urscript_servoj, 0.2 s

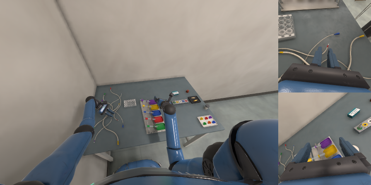R joints 8 -5 120 0 -61 -160, 568 -280 1001, 81 -11 -58, -32 -91 -28, 94. L joints 9 37 44 38 -107 58, 562 163 878, -30 -64 -71, -91 42 0, 21. Torso joints 726. Base. Camera 108 -12 1650, 66 -11 -75, -16 -99 0
servoj([0.1319, -0.0801, 2.1028, -0.0003, -1.0660, -2.7963]) # right
rq_move(0) # right
servoj([0.1628, 0.6431, 0.7742, 0.6551, -1.8605, 1.0163]) # left
rq_move(197) # left
set_torso([0.726])
set_base([0.000, 0.000, 0.0000])

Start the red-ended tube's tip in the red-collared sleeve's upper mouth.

servoj([0.1282, 0.6258, 0.7671, 0.6209, -1.8420, 0.9744]) # left
set_base([0.000, 0.000, -0.0004])
